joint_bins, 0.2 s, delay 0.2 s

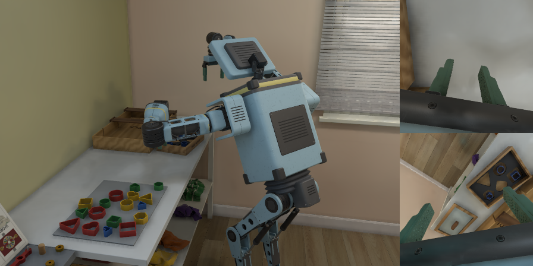R joints 145 3 -71 73 -67 115 -100, 431 20 411, 0 0 -100, 0 100 0, 110. L joints 90 76 -60 122 87 -96 70, 407 379 99, 0 -1 -100, -44 90 -1, 40. Torso joints 399. Base. Camera -1164 1330 841, 75 -57 -35, -60 -80 1

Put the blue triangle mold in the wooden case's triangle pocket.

128 128 128 128 128 128 128 255 120 165 124 137 136 149 101 92 128 128 128 128
